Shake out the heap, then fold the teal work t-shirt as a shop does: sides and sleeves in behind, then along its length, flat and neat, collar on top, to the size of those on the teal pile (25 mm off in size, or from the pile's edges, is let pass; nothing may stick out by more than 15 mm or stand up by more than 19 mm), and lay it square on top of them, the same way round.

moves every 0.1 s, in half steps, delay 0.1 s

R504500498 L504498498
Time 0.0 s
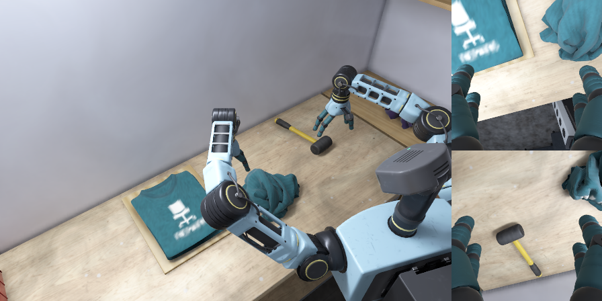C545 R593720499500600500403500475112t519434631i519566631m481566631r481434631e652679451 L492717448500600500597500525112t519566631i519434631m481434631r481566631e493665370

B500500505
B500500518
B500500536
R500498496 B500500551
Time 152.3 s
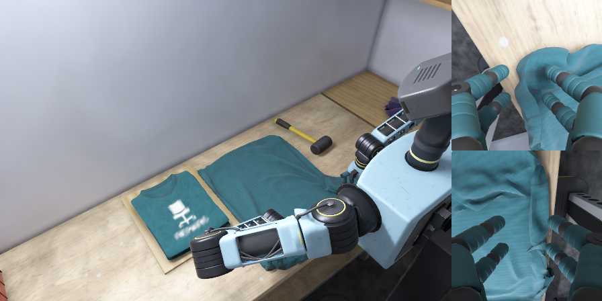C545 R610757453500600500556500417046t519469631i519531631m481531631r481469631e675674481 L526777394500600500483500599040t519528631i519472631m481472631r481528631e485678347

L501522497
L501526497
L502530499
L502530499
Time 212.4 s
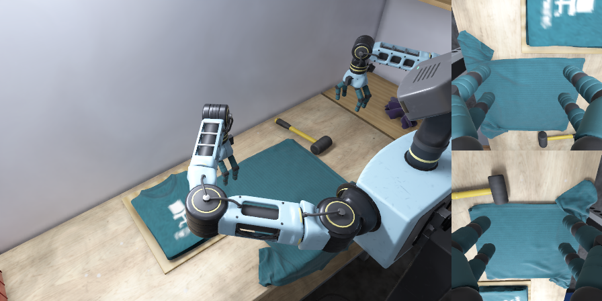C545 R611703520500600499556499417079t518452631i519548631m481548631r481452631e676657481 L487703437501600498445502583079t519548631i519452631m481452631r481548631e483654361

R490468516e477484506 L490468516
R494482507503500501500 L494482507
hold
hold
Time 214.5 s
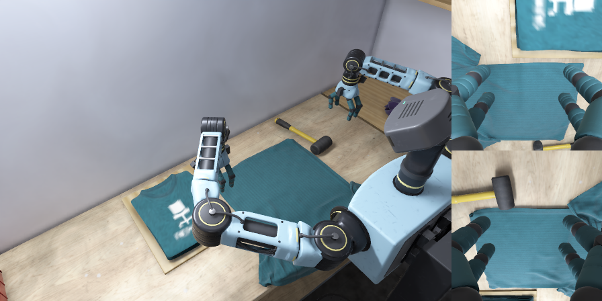C545 R608721524500600500555500417079t518452631i519548631m481548631r481452631e672676483 L484721441500600500444500583080t519548631i519452631m481452631r481548631e484673364

R501544497e496548502 L501544497e502548504
R501546497e496548502 L501548497e502550504
R501552497e496552502 L501554497e502554504
R501554497e496556502 L501554497e502556504
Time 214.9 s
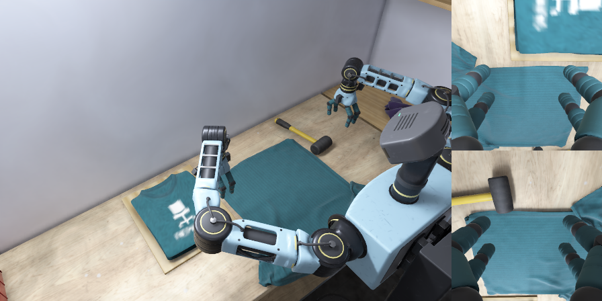C545 R608730524500600500555500417079t518452631i519548631m481548631r481452631e672684483 L484730441500600500444500583080t519548631i519452631m481452631r481548631e484682364

R501556497e496558502 L501554497e502558504
R501556497e496560502 L501556497e502558504
R501558497e496560502 L501558497e500560504
R501552497e496554502 L501552497e500554504
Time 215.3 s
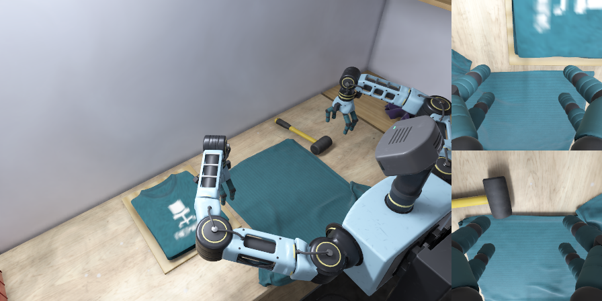C545 R608739524500600500555500417079t518452631i519548631m481548631r481452631e672694483 L484739441500600500444500583080t519548631i519452631m481452631r481548631e484691364

R501542497e496546502 L501542497e502548504
R501528497e494538501 L501530497e502538504
R501516497 Le502524504
hold
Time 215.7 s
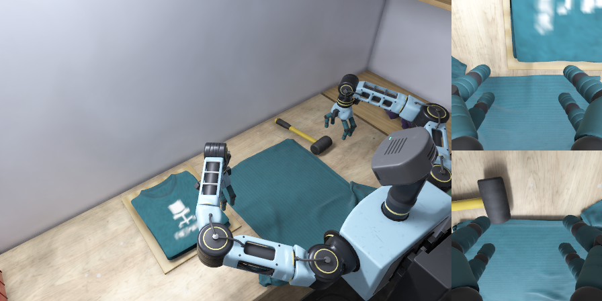C545 R608746524500600500555500417079t518452631i519548631m481548631r481452631e672702483 L484746441500600500444500583080t519548631i519452631m481452631r481548631e484700364

hold
hold
hold
R502500499
L502500499
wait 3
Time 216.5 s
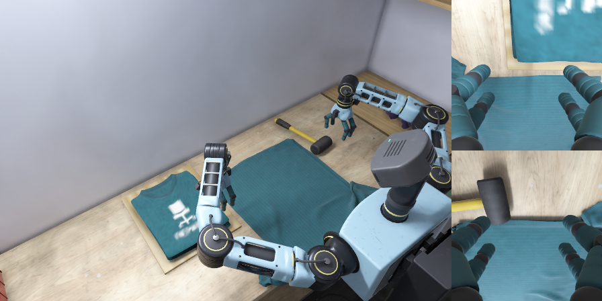C545 R609747525500600500555500417079t518452631i519548631m481548631r481452631e672703483 L484747441500600500444500583080t519548631i519452631m481452631r481548631e484701365

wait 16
B499505500
B498515500
B496526500
B494536500
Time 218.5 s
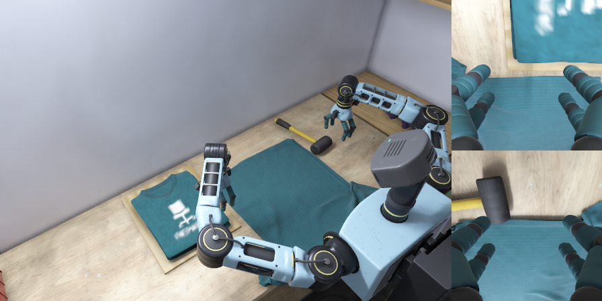C545 R608747524499600499555500417079t518452631i519548631m481548631r481452631e670704481 L483746440500600499444501583080t519548631i519452631m481452631r481548631e482701363

B492545501
B491553501
B491559500
B490563500
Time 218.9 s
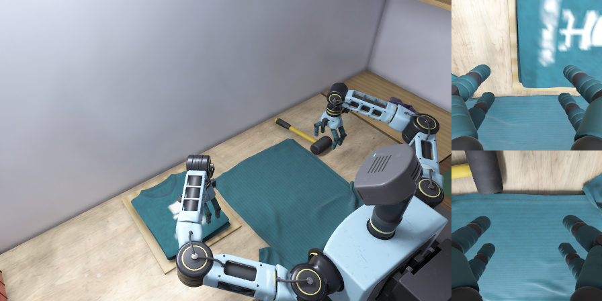C545 R593747510500600500556500417079t518452631i519548631m481548631r481452631e657703469 L469747426500600500444500583080t519548631i519452631m481452631r481548631e469701350

B489566500
B489567500
B490566500
B490564501
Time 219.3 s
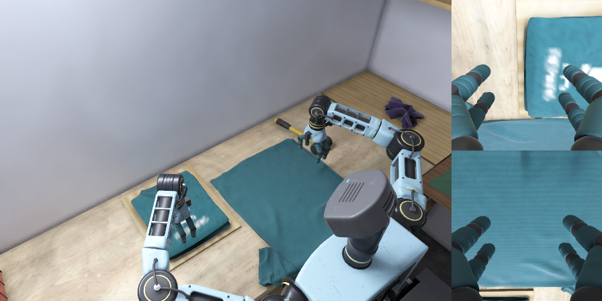C545 R573747491500600500556500417079t518452631i519548631m481548631r481452631e637704450 L449747408500600500444500583080t519548631i519452631m481452631r481548631e449701331

B490559501
B491553500
B493545500
B494537500
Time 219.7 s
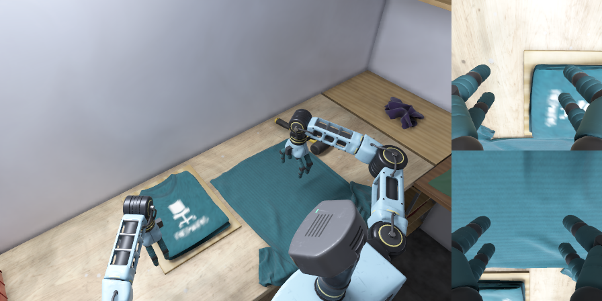C545 R554747473500600500556500417079t518452631i519548631m481548631r481452631e618704432 L429747389501600500444500583080t519548631i519452631m481452631r481548631e430701314

B495527500
B497516500
B499506499
B500501493
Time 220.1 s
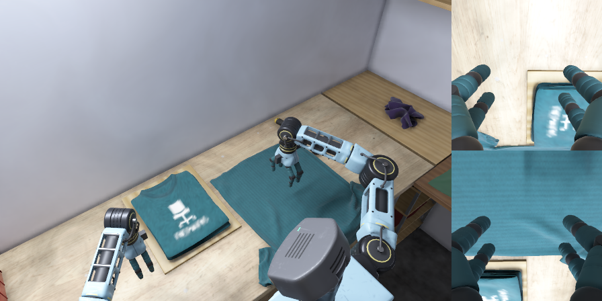C545 R545747465500600500556500417079t518452631i519548631m481548631r481452631e609704424 L420747381501600500444500583080t519548631i519452631m481452631r481548631e421701305

B500499482
B500499470
B500500459
B500501449
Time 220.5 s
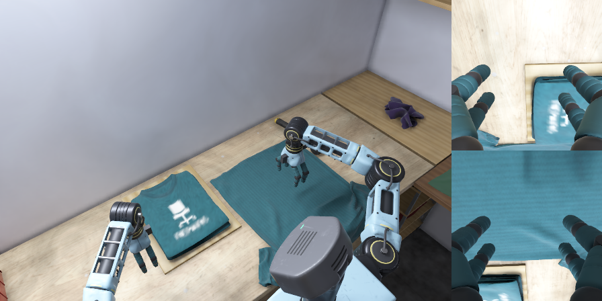C545 R553747465500600500552500414079t518452631i519548631m481548631r481452631e614704421 L425747388500600500448501585080t519548631i519452631m481452631r481548631e421701311

B500500439
B500500432
B500500426
B500500422
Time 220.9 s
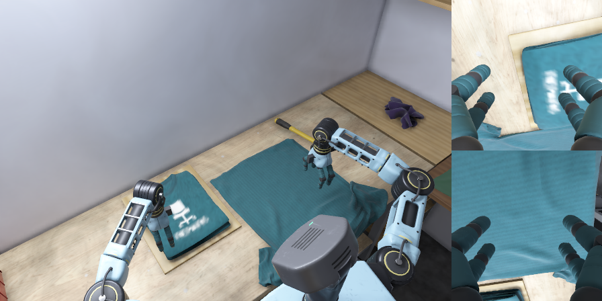C545 R578747462500600500536500407079t518452631i519548631m481548631r481452631e631703408 L439747407500600500463500593080t519548631i519452631m481452631r481548631e423701332

B500500420
B500500419
B500500420
B500500422
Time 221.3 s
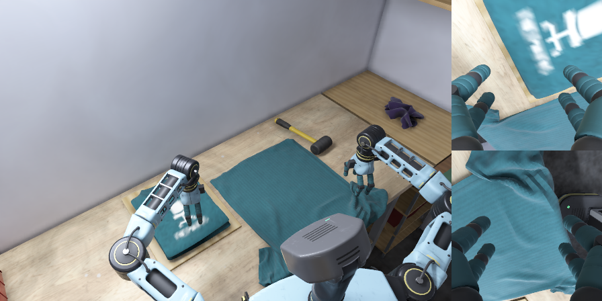C545 R612747451500600500514500401079t518452631i519548631m481548631r481452631e651704385 L464747429500600499486501599080t519548631i519452631m481452631r481548631e431701360

B500500427
B500500434
B500500442
B500500450
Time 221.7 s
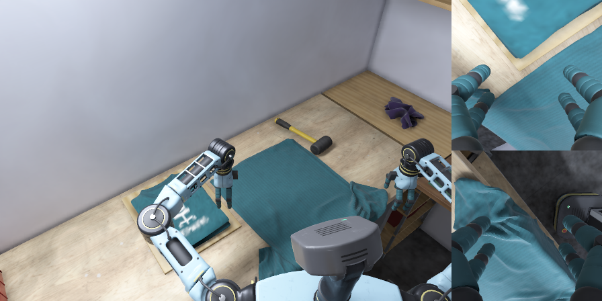C545 R641747433500600500492500400079t518452631i519548631m481548631r481452631e665704361 L491747444500600499507501600080t519548631i519452631m481452631r481548631e444701384

B500500460
B500500472
B500500484
hold
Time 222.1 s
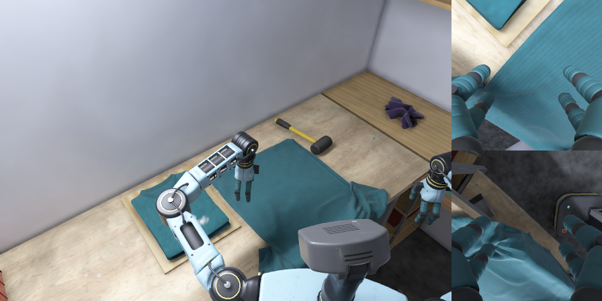C545 R655747421500600500480500402079t518452631i519548631m481548631r481452631e670704347 L508747450500600499519501598080t519548631i519452631m481452631r481548631e454701396

hold
hold
hold
hold
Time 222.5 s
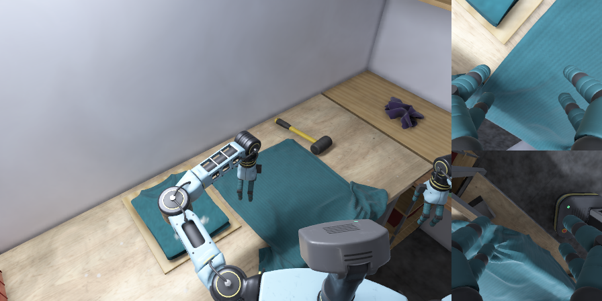C545 R656747420500600500479500402079t518452631i519548631m481548631r481452631e670704345 L509747451500600500520500598080t519548631i519452631m481452631r481548631e455701397

R497498499
R493498503500498500500 L497500499
R485498507500494500500 L496502502501502502500
R479500512500490500500 L495504504502504504500t500499500i500502500m500501500r500498500
R473500517500486500500 L494504505i500501500r500499500
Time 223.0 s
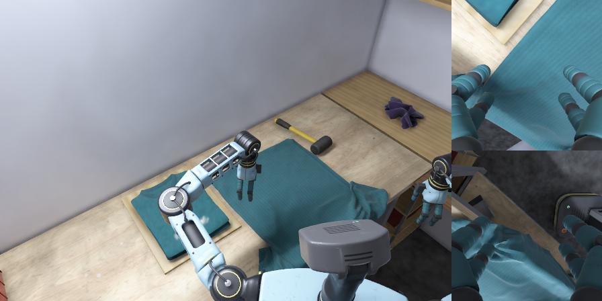C545 R655747421500600500480500402079t518452631i519548631m481548631r481452631e670703346 L509747451500600500520500598080t519548631i519452631m481452631r481548631e454701397

R464500523500484500500i500499500m500499500r500502500 L493506508503506503500
R455500527500480500500t500504500i500494500m500493500r500507500 L489506509504508505500
R446500531500476500500t501500500i500499500m500499500r500501500 L486508513505508506500i500501500m500501500r500499500
R436500534502470499500t500505500i500494500m500493500r500507500 L485510516506510508500t500496500i500507500m500507500r500493500
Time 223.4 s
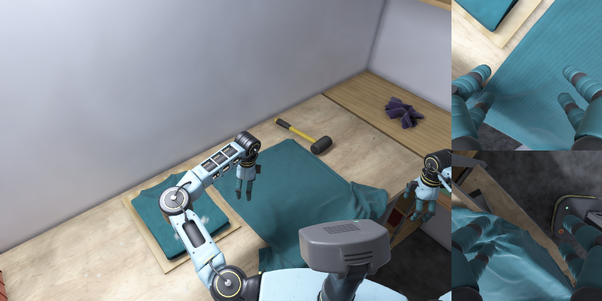C545 R650747425500600499489499401078t518453631i519547631m481547631r481454631e667703351 L508748452498600501524499597078t519547631i519453631m481453631r481547631e455701397

R431500536503468501500t500501500i500499500m500499500r500501500 L485512516506510508500t500497500i500502500m500503500r500498500
R424502537501466502500i500500499m500501500r500499500 L486512517506512508500t500495500i500508500m500507500r500493500
R422502536501466502500t500501500i500501500m500501500r500499500 L484512518506512508500t500499500i500501500m500501500r500499500
R420502532500464500500t500501500 L482512519507512510500i500499500m500499500r500501500
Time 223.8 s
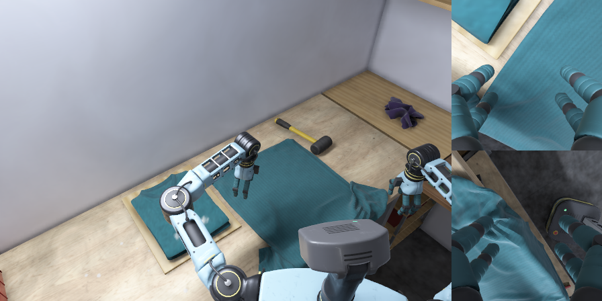C545 R639747431500600500507500400072t518456631i519544631m481543631r481457631e662703359 L505750455493600504529498596071t519544631i519457631m481457631r481543631e456701398

R418502529502464499500i500498500m500499500r500501500 L482512519507512510500t500499500i500499500m500499500r500501500
R419504526502464499500t500504500i500492500m500493500r500507500 L482512519507512510500t500499500
R418504522503464501500t500502500i500497500m500498500r500502500 L484512518506512508500i500501500m500501500r500499500
R421506519501464502500t500505500i500494500m500493500r500507500 L484514518507512510500t500496500i500507500m500507500r500493500
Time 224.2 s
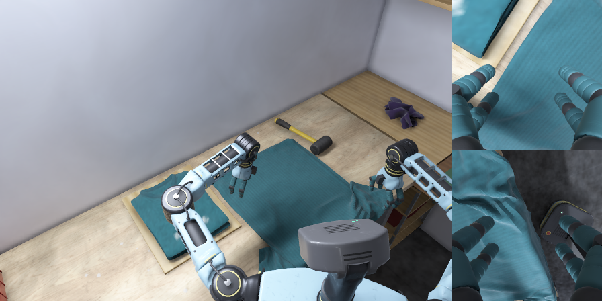C545 R626748437500600500527499404069t518457631i519542631m481543631r481458631e655703367 L502752459488599508536496593069t519543631i519457631m481457631r481543631e456702398

R421506514501464502500t500501500i500499500m500499500r500501500 L484514518507512510500t500498500i500502500m500502500r500497500
R421506510500464500500i500501500m500501500r500499500 L484514518507512510500t500495500i500507500m500507500r500493500
R420506508500464500500t500501500i500501500m500501500r500499500 L484512518508512507500t500499500i500501500m500501500r500499500
R420506504500464500500t500501500 L484512518508512507500i500499500m500499500r500501500
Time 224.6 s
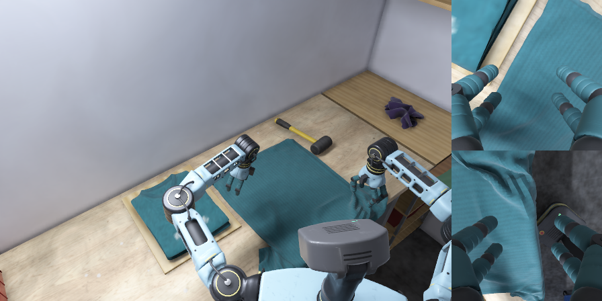C545 R612749440500600500547500412062t518460631i519539631m481539631r481461631e647703373 L500755463484598513543495590062t519540631i519461631m481461631r481539631e457702399

R423506500501464502500i500499500m500499500r500501500 L484512518509512509500t500499500i500499500m500499500r500501500
R423506496501464502500t500504500i500493500m500493500r500507500 L484512518507512510500t500499500
R426508492501464502500t500501500i500499500m500499500r500501500 L486512517507512510500i500501500m500501500r500499500
R427508489501464502500t500505500i500493500m500493500r500507500 L486512517507512510500t500496500i500507500m500507500r500493500
